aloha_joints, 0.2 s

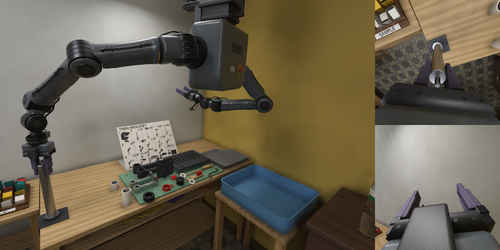R joints -44 20 -10 138 19 20 3, 376 -237 1286, 92 8 39, 6 -100 6, 94. L joints 81 58 -124 54 -52 19 -136, 470 612 993, 0 0 -100, -77 -63 0, 34. Torso joints 718. Base. Camera -407 881 1394, 53 -81 -26, -83 -55 2
[1.412, 1.004, -2.163, 0.937, -0.904, 0.330, -2.382, 0.36, -0.760, 0.342, -0.175, 2.404, 0.324, 0.344, 0.052, 1.00, 0.718, 0.000, 0.000, 0.000]

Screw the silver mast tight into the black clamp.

[1.455, 1.003, -2.247, 0.969, -0.856, 0.341, -2.680, 0.50, -0.759, 0.342, -0.175, 2.405, 0.324, 0.343, 0.052, 1.00, 0.718, 0.000, 0.000, 0.000]
